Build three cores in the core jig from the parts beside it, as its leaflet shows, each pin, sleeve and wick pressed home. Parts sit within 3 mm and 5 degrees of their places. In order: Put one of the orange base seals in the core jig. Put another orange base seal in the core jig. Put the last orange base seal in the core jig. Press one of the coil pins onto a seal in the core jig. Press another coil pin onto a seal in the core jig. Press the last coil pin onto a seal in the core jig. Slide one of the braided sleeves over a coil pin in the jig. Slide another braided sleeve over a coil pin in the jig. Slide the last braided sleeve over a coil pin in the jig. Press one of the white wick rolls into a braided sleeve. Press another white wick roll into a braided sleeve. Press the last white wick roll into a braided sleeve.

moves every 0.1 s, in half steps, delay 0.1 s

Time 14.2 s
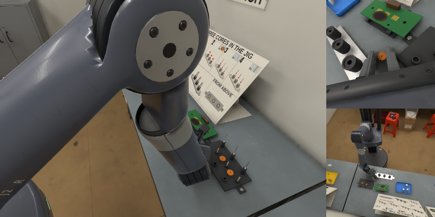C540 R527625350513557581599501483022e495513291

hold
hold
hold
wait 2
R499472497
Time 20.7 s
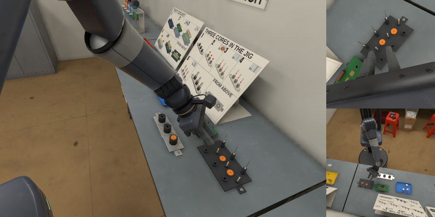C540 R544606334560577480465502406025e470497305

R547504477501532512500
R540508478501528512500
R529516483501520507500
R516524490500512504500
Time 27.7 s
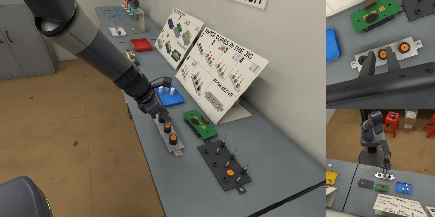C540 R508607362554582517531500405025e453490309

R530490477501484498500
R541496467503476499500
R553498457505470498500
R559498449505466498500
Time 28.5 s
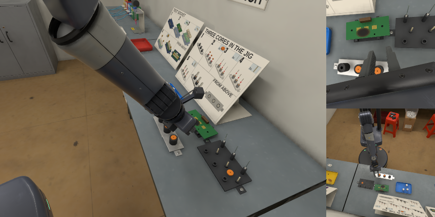C540 R527606347544580540564503423025e468487294

R555496452504468500500
R561498445502464501500
R560498447502464501500
R555500449500464500500
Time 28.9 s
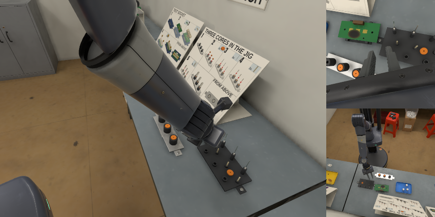C540 R539605337532579552581505442025e478490284

R555500449499464497500
R552500450497464496500
R547498454495464497500
R544500457492466498500
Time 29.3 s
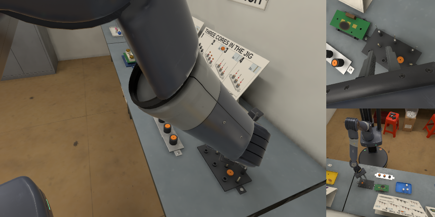C540 R551605326517580558594503467025e488495275

R535504462492472498500
R524512474495480497500
R512522486498490499500
R503532495498496499500
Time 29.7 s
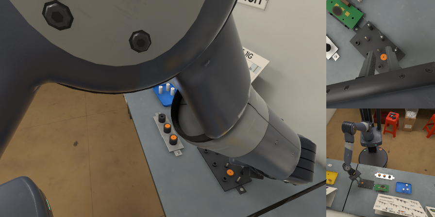C540 R557608320509582556598501483025e494501273

R500538500
R497528501
R498512499
hold
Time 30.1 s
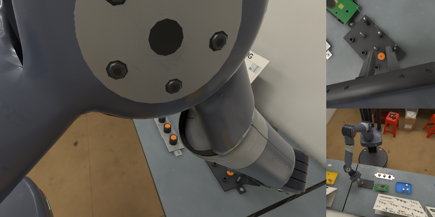C540 R557614320509582556599501483025e496504273

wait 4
R498496499
hold
hold
R492514503
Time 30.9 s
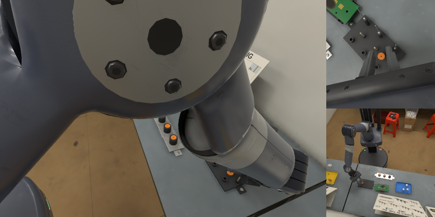C540 R557614320509582556599501483025e496504273

R487530504
R489534504
R496532500
R496526498
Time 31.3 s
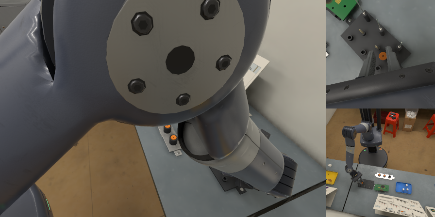C540 R555621321509582556599501483025e498508275

R496522498
R499512497
hold
hold
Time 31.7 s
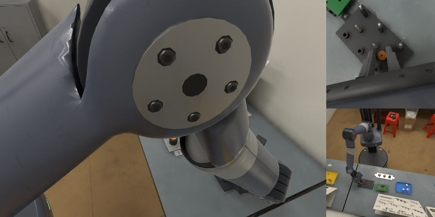C540 R555624321509582556599501483025e500510275

R498498499500500500497
R498498499500500500496
hold
R498498499500500500497
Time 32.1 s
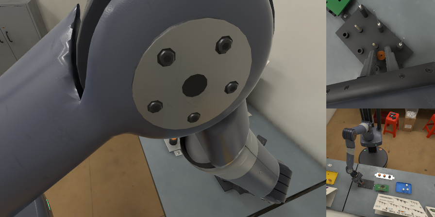C540 R555624321509582556599501483021e500510275

hold
hold
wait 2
R498472499
R500442500
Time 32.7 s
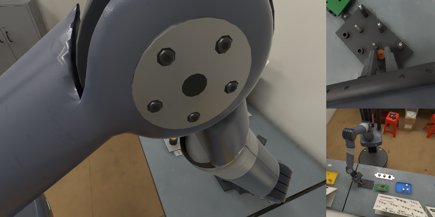C540 R555622321509582556599501483019e499508275

R497420501
R494418504502502501500
R490440511504506500500
R484470519504512500500
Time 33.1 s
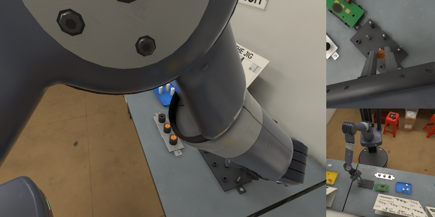C540 R554607322510582557598501481019e492499273

R474486530504518500500
R464494540506524501500
R453498555506530501500
R446498563506534501500
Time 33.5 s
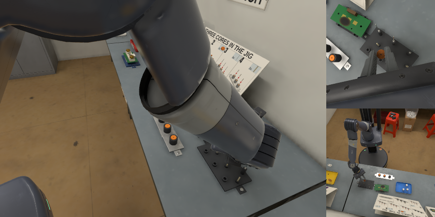C540 R547605331520579557593503464019e485494278

R440498566504536500500
R437498567501534498500
R434498570499534497500
R435498568499534497500
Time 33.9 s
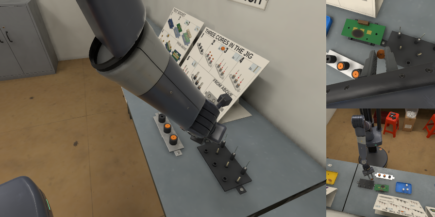C540 R533605346536579551580502440019e474489290

R445496555499528497500
R460498540498520499500
R469500531497516501500
R469500531497516501500
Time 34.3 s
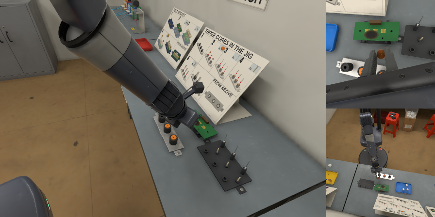C540 R524605356545579542568500427019e466489298

R460498540497520501500
R445498555497528501500
R437500564498534504500
R434500565497536505500
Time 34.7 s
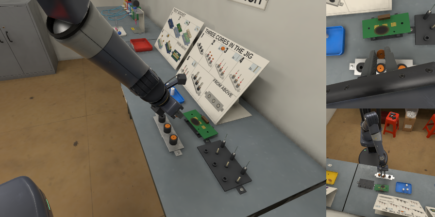C540 R513605368551580531552499414019e456491308

R443504552497530505500
R457512537500522504500
R475522523501514503500
R491528509501506503500
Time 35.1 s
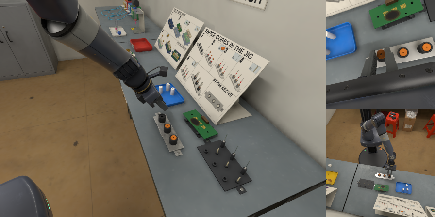C540 R504608377554582520535500406019e450495316

R498534499
R501536498
R501530498
hold
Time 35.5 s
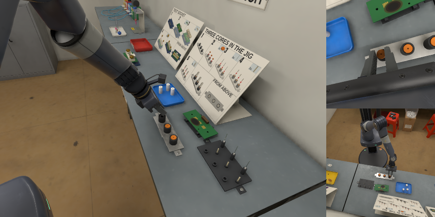C540 R503616378553583520535500406019e452500320

R499500497
hold
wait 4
R502498496
hold
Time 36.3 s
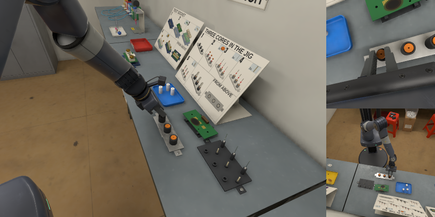C540 R503616378553583520535500406019e452500320

hold
hold
R499506497
R496512498
R496508498
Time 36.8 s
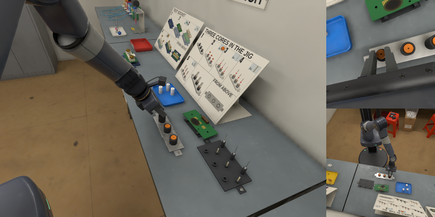C540 R503617377553583520535500406019e452501321

R499502497501500498506
hold
R499498497500500500500
hold
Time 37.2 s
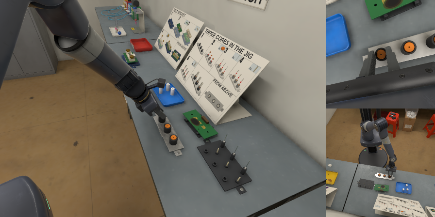C540 R503618377553582520535500406025e452501321

R501498498
hold
hold
hold
R496472496
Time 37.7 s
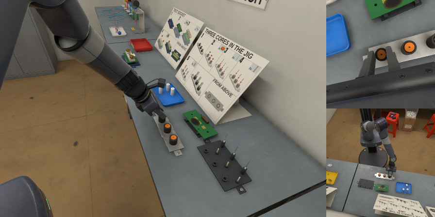C540 R503618377553582520535500406025e452501321

R492448494
R493446492
R502462487500502500497
R524470470500502496508
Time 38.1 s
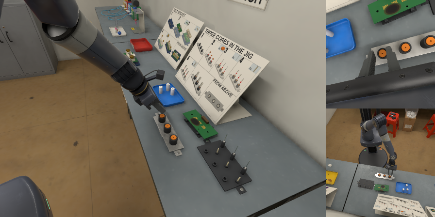C540 R502608376553582520534500406022e450495316

R546476447503504490497
R561486428504506488500
R567492419504506487500
R572494415504506484497
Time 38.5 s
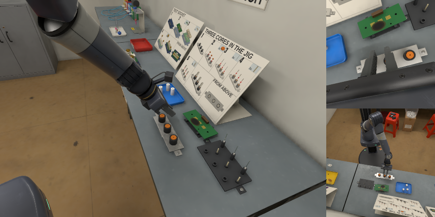C540 R515605362561577519531500405019e455491309

R571494417504506484500
R572494415505506485497
R572496413505506485500
R571496417504506484500
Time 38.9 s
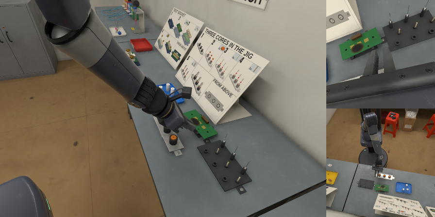C540 R530605344570569519527500404013e464490302

R571494417504506484500
R569494416503506486500
R568496418503506486500
R559502427504506487500
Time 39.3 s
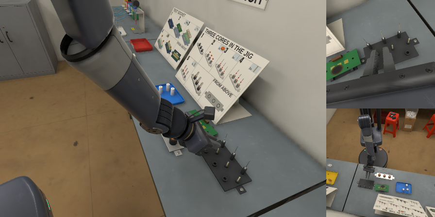C540 R545604326577561517522499402013e473491295

R553508435504506488500
R533518461502504492500
R519526485
R519530498
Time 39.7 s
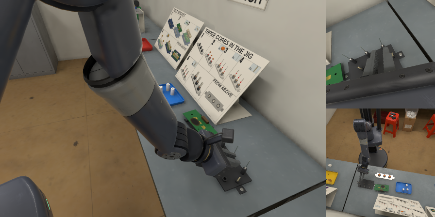C540 R554608317581556516519500402013e481496292

R523530503
R517518502
hold
hold
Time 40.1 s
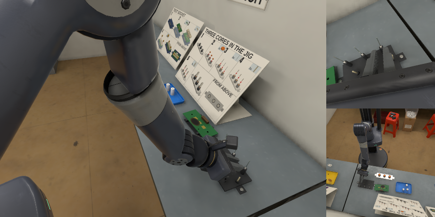C540 R557612317581556515519500402013e485501293

hold
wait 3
R521512504
R543524508
R545520509
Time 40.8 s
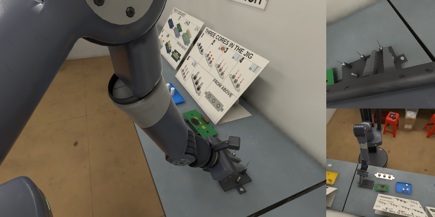C540 R562615318581556515519500402013e487504293

R538508505
R521502504
hold
hold
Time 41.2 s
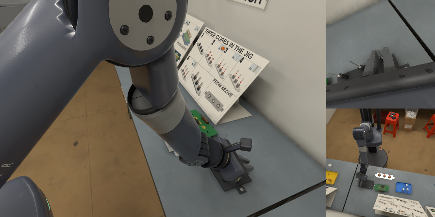C540 R567617320581556515519500402013e490507293

R499498497500500500495
R499498497
hold
R498498499501500498497
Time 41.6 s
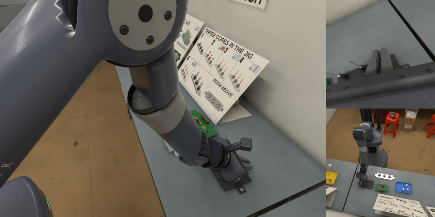C540 R567617319581556515519500402007e490507293

hold
hold
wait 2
R498474499
R498446499
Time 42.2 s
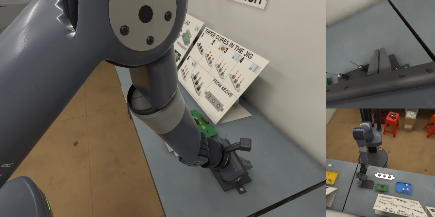C540 R567616319581556516519500402001e489505293

R498426499
R493422501
R468436515499498502500
R442454531499494502500
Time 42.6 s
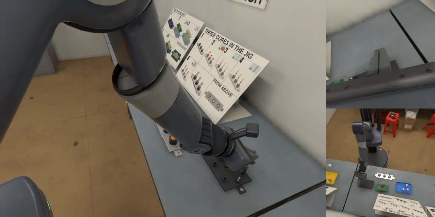C540 R566601320582556516519500402001e480494290

R423474542500492500500
R411488547500492500500
R407498552500492500500
R404500553500492500500
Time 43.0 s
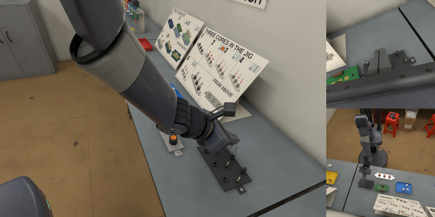C540 R548596330580556520525499403001e469488294

R408500550502494501500
R407500552502492501500
R411500549500492500500
R415504545500494500500
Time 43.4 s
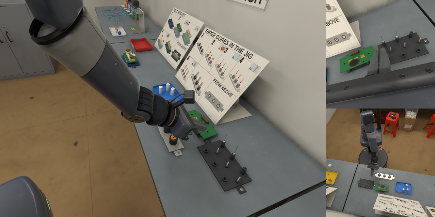C540 R528596341579556525530500405001e459486301

R429516538500494500500
R451526527500494500500
R472532515
R491534504
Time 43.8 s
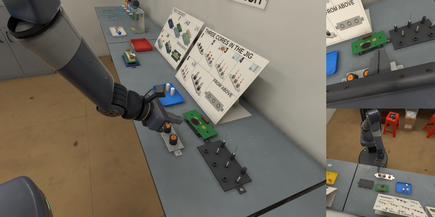C540 R514600349578556528534499406001e454489308

R499536497
R500536496
R501520498
hold
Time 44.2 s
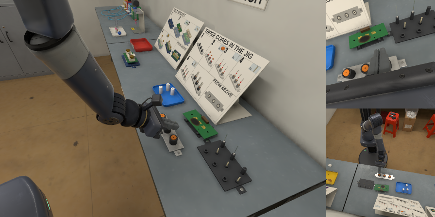C540 R514608349578556528534499406001e456494312

R499500497
hold
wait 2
R499502497
R499506497
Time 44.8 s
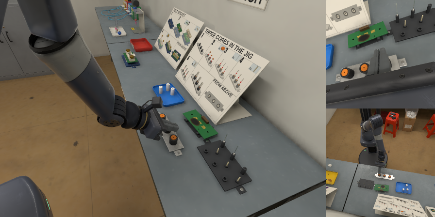C540 R514609349578556528534499406001e457495313

R500508500
R500508500
R499514497
R499522497
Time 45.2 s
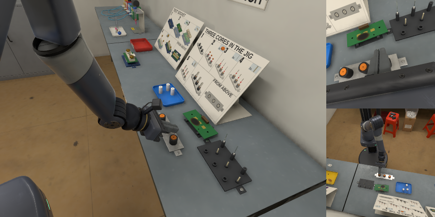C540 R514611349578556528534499406001e457497314

R499524497
R499522497
R499516497
R501512498
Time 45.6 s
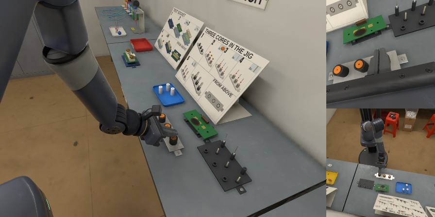C540 R514615349578556528534499406001e459501317

R499512497
hold
hold
hold
R499504497
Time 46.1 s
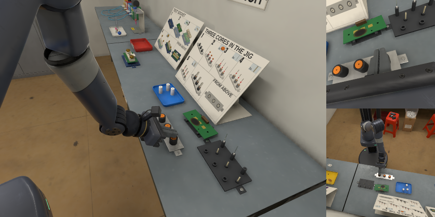C540 R514616349579555528534500406001e459501318

R499500497499500502513
hold
hold
hold
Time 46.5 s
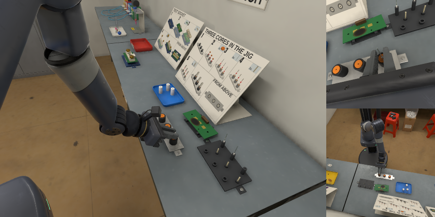C540 R514616349578556528534499406014e459501318

hold
R501498498
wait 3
R484478492
R470458487
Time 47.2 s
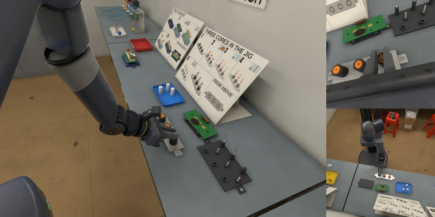C540 R513614349578556528534499406014e458499317

R475452487
R496460489
R531468482
R563476469499502502500
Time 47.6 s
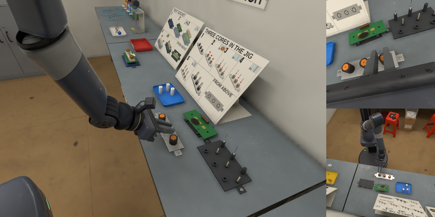C540 R512606346578556528534499406014e455492310

R584486457500504500500
R593494453500504500500
R598498451500504500500
R599498449
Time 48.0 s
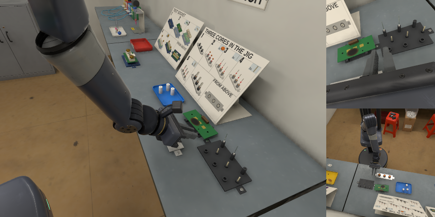C540 R532604337579556526531499405014e467492301

R590502453501504498500
R576510460
R548518475500502500500
R525526490
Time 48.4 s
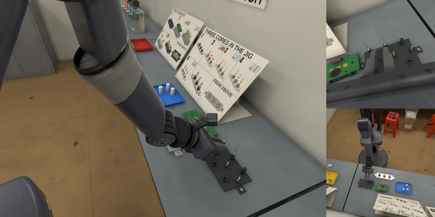C540 R548606329579556524530500404014e477495296

R518530500
R522528504
R516518504
hold
